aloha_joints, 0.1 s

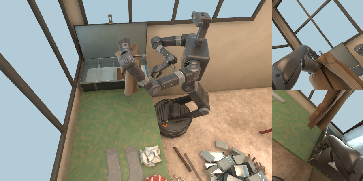R joints 79 1 -94 130 31 -103 96, 285 112 978, 16 7 -98, 89 42 18, 10, tips 15 34 125, 21 59 126, 4 60 125, -12 60 122, -28 62 109. L joints 84 37 -2 68 105 -97 -29, 487 286 1386, 24 -70 -67, -23 63 -74, 4, tips 18 -37 124, 22 -56 127, 9 -55 128, -13 -47 122, -27 -49 109. Torso joints 322. Base. Camera 244 1081 1933, 14 -62 -77, -97 -22 0
[1.459, 0.641, -0.037, 1.180, 1.837, -1.690, -0.507, 0.04, 0.018, -0.037, 0.124, 0.022, -0.056, 0.127, 0.009, -0.055, 0.128, -0.013, -0.047, 0.122, -0.027, -0.049, 0.109, 1.385, 0.022, -1.640, 2.263, 0.541, -1.794, 1.671, 0.11, 0.015, 0.034, 0.125, 0.021, 0.059, 0.126, 0.004, 0.060, 0.125, -0.012, 0.060, 0.122, -0.028, 0.062, 0.109, 0.322, 0.000, 0.000, 0.000]

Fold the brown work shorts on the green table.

[1.459, 0.641, -0.037, 1.180, 1.838, -1.689, -0.506, 0.00, 0.021, -0.075, 0.103, 0.019, -0.030, 0.115, 0.005, -0.039, 0.119, -0.013, -0.048, 0.121, -0.027, -0.049, 0.109, 1.385, 0.022, -1.641, 2.263, 0.541, -1.794, 1.671, 0.11, 0.015, 0.034, 0.125, 0.021, 0.059, 0.126, 0.004, 0.060, 0.125, -0.012, 0.060, 0.122, -0.027, 0.062, 0.109, 0.322, 0.000, 0.000, 0.000]
